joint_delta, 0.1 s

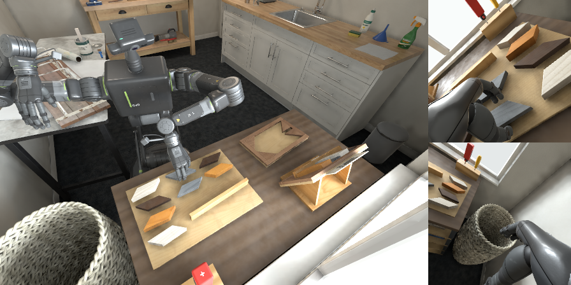R joints 145 76 -72 126 -74 108 -126, 328 -303 314, 0 0 -100, 100 0 0, 96, tips 15 -12 123, 21 106 124, 4 106 125, -13 107 122, -28 104 102. L joints 119 32 -111 121 60 -82 109, 494 107 37, 0 0 -100, -96 -26 0, 53, tips 15 -12 124, 24 -81 125, 7 -81 125, -10 -40 67, -21 -39 60. Torso joints 158. Base. Camera 1029 107 794, -65 20 -73, 26 96 3

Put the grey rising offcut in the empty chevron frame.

L493499496500491502504501t500500500i500500500m500500500r500501500l500500500 B500500500
